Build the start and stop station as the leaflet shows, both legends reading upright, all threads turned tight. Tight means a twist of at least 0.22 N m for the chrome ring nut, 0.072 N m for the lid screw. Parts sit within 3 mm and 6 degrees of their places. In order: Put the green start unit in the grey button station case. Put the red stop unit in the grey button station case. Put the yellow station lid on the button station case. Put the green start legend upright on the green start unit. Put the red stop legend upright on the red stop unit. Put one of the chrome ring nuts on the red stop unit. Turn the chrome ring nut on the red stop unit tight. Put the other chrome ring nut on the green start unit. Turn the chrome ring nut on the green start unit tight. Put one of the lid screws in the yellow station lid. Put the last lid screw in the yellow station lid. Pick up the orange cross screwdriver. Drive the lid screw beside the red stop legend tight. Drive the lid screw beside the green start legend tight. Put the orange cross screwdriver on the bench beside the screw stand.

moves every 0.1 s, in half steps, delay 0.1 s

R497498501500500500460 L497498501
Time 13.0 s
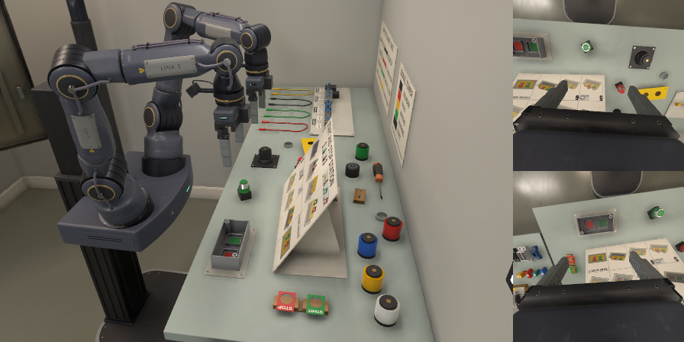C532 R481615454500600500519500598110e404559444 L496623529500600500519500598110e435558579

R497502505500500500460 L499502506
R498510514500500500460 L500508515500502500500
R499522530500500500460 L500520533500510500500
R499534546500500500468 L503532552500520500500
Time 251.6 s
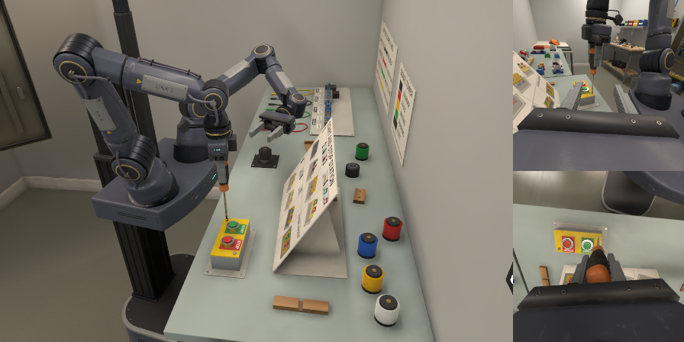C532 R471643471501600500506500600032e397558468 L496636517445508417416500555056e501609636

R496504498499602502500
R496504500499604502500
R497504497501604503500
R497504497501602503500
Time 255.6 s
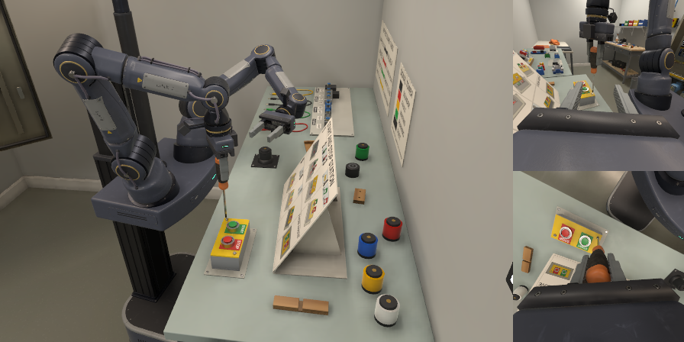C532 R471641471499600500456500590032e397558468 L496636517445508417416500555056e501609636

R494500499501392498500
R498498499500392500500
R498498499500390500500
R498498499500388500500
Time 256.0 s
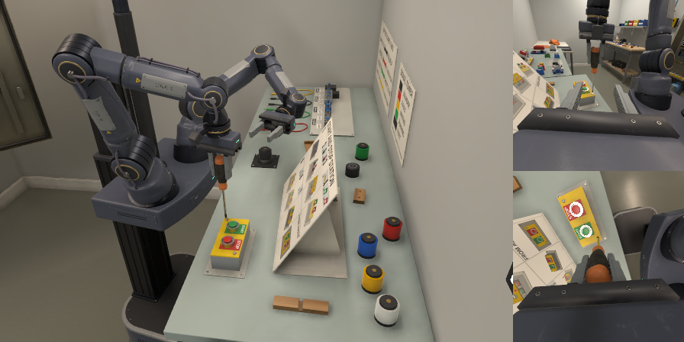C532 R471641471500600500406500533032e396558468 L496636517445508417416500555056e501609636

R495498497501398498500
R498498499500434500500
R497500501500472500500
hold
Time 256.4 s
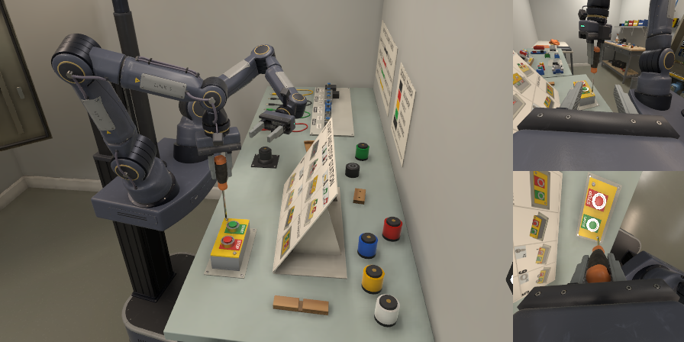C532 R470641471500600500403500476032e396558468 L496636517445508417416500555056e501609636

hold
hold
R499504502
R499510502
R499510502
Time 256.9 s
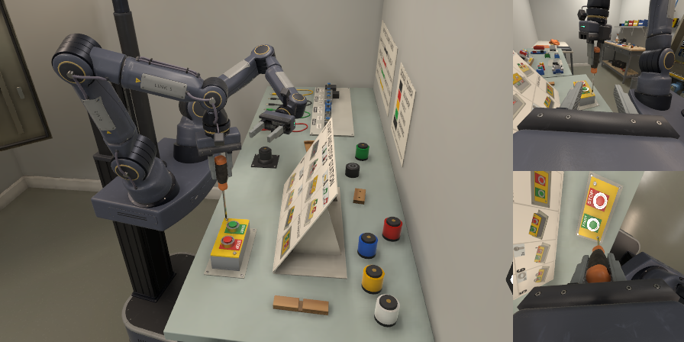C532 R470642471500600500403500475032e396558468 L496636517445508417416500555056e501609636

R498508499500508500500
R498506499500540500500
R498506499500576500500
R497506501498596499500
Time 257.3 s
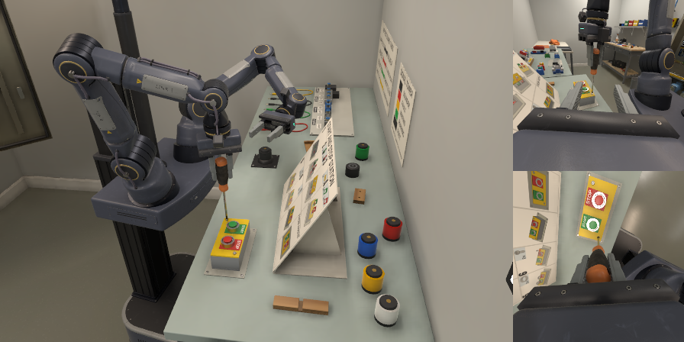C532 R471643471500600500401500485032e397558468 L496636517445508417416500555056e501609636

R496504500498602499500
R496504498500600500500
R498504499499600502500
R498504499499600502500
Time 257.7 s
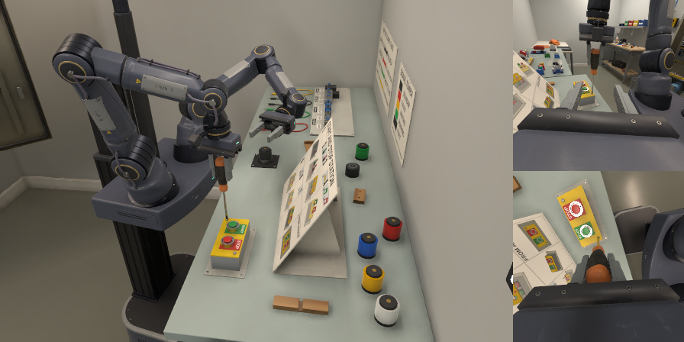C532 R471643471501600500414501552032e396558468 L496636517445508417416500555056e501609636

R498504499499600502500
R496504498499600502500
R496504498499602502500
R495504497500602500500
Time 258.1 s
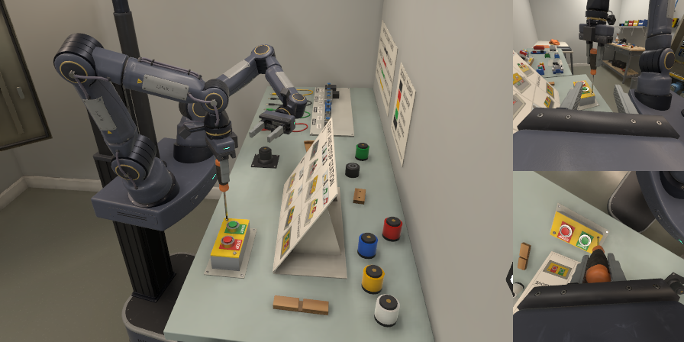C532 R471643471500600500469501595032e397558468 L496636517445508417416500555056e501609636

R495506496501600503500
R495506497501600503500
R494504499499602502500
R493504501499602502500
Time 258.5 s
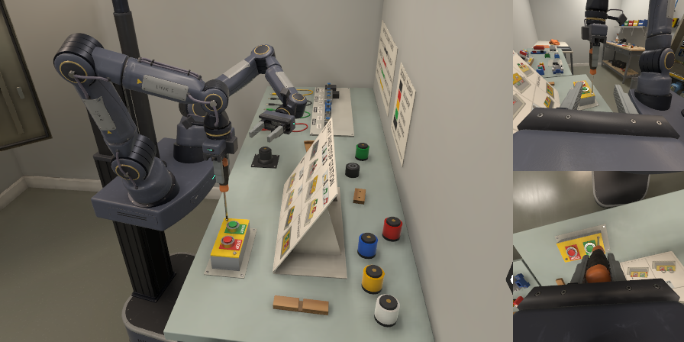C532 R471643470500600500538500593032e397558468 L496636517445508417416500555056e501609636

R494504499501600503500
R496506500501602503500
R496506500501604503500
R496504500501602503500
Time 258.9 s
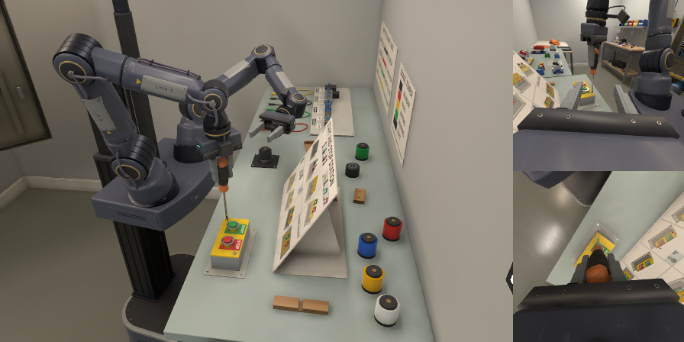C532 R471643470501600500589500545032e397558468 L496636517445508417416500555056e501609636

R493504501502600501500
R493506501502602501500
R493506501502602501500
R497504503501600503500
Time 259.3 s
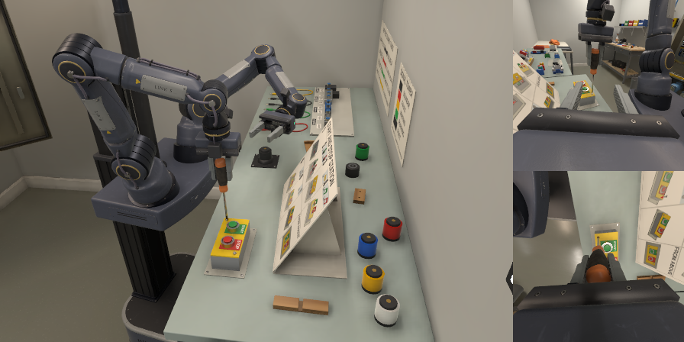C532 R471643470501600500597499475032e396558468 L496636517445508417416500555056e501609636

R497504503501600503500
R495504502502600501500
R495504502502602501500
R496504505500576500500
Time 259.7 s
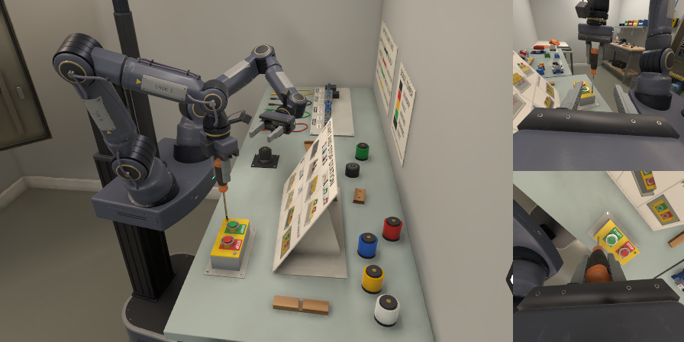C532 R470643470500600500558500418032e396558468 L496636517445508417416500555056e501609636

R496504505500538500500
hold
hold
R497498501500500500500
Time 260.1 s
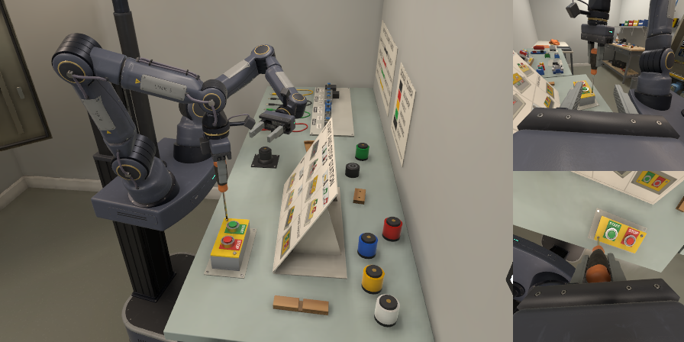C532 R470643471501600499527499404032e396558468 L496636517445508417416500555056e501609636

R498494499502500501500
R497488501502494501500
R498490499502458501500
R498494499500418500500
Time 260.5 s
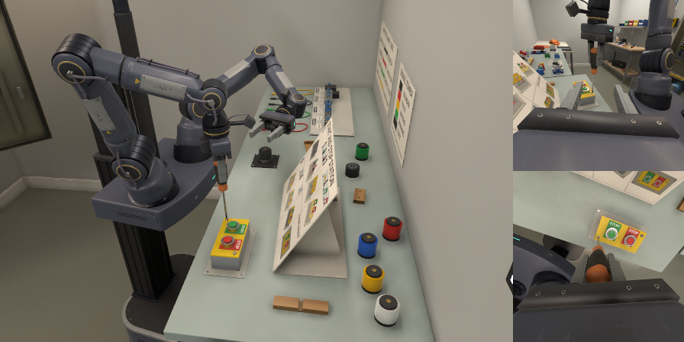C532 R470642471500600500528500404032e396558468 L496636517445508417416500555056e501609636

R496500498500396500500
R498500499500392500500
R498498499500390500500
R502498496502390501500
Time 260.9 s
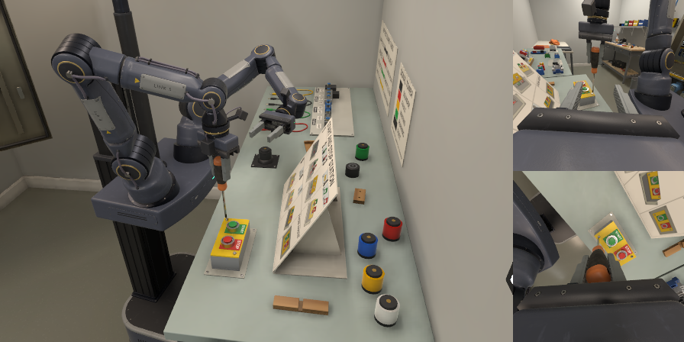C532 R470642470500600500581500442032e396558468 L496636517445508417416500555056e501609636

R502498496502390501500
R500500500500392500500
R498498499501390498500
R498498499501390498500
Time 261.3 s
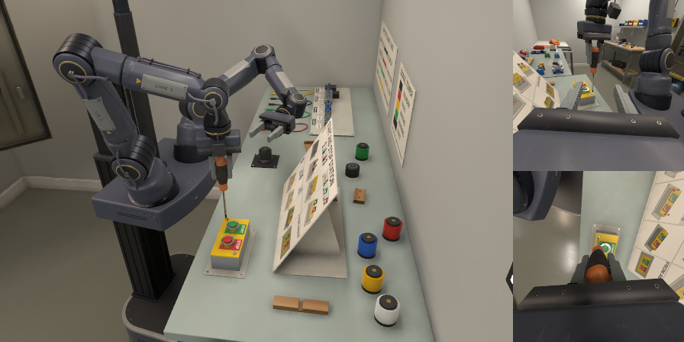C532 R471642470499600500599501517032e396558468 L496636517445508417416500555056e501609636

R500498500500390500500
R499500502500390500500
R499500502500390500500
R501498503500390500500
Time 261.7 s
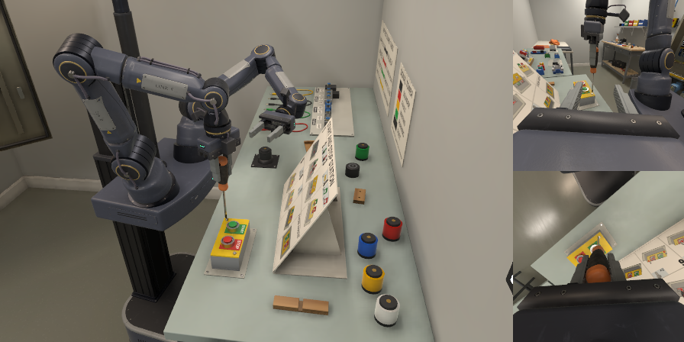C532 R471641470499600500558500582032e397558468 L496636517445508417416500555056e501609636

R501498503500390500500
R499498502500392500500
R498500504500392500500
R498500504500392500500
